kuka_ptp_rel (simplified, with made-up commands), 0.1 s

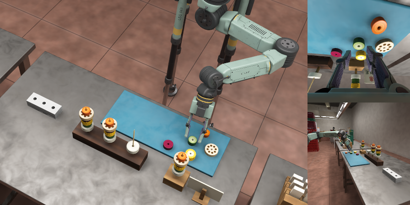R joints -67 93 84 122 108 74 128, 755 28 69, 50 -5 -86, 11 99 0, 43. Torso joints 618. Base. Camera 1695 -49 1457, -60 -6 -80, -20 98 8

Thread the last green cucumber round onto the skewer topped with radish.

PTP_REL {A1 0.13, A2 -0.40, A3 0.75, A4 -0.02, A5 0.79, A6 -0.36, A7 -0.21}
